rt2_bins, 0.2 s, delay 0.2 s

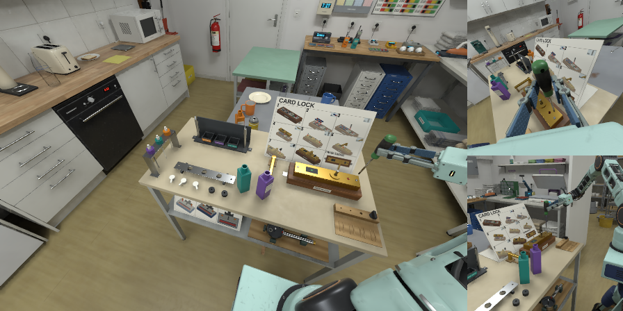R 560 -218 252, 49 80 -33, 85 -53 -2, 33. Base. Camera -4 159 681, 65 21 -73, 30 -95 0

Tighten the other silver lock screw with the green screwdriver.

0 128 128 128 128 128 128 255 128 128 128
